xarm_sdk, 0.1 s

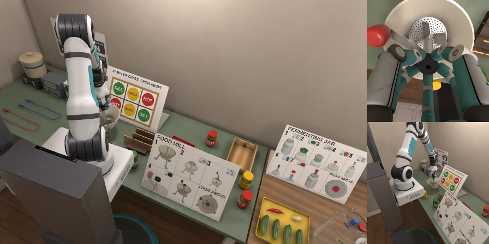R 486 253 994, 0 0 -100, -70 -72 0, 27, tips 0 -20 146, 20 -6 146, 12 18 146, -13 19 146, -20 -7 146. Base. Camera -347 -399 1924, 69 16 -71, 32 -94 10
arm.set_servo_cartesian([486.5, 253.4, 993.8, -179.9, 0.1, -44.3])
arm.set_gripper_position(146)
arm.move_thumb(0.0, -19.9, 146.5)
arm.move_index(20.2, -6.0, 146.2)
arm.move_middle(12.4, 18.2, 146.2)
arm.move_ring(-13.3, 18.6, 146.0)
arm.move_little(-20.0, -6.8, 145.9)
base.move(0.0, 0.0, 0.0)

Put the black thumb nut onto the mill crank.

arm.set_servo_cartesian([485.9, 253.0, 993.7, -179.9, 0.1, -44.5])
arm.set_gripper_position(66)
arm.move_thumb(0.0, -13.9, 144.4)
arm.move_index(12.2, -4.0, 143.2)
arm.move_middle(7.5, 11.2, 143.2)
arm.move_ring(-8.3, 11.6, 143.0)
arm.move_little(-13.0, -4.8, 142.9)
base.move(-0.2, -0.2, 0.0)
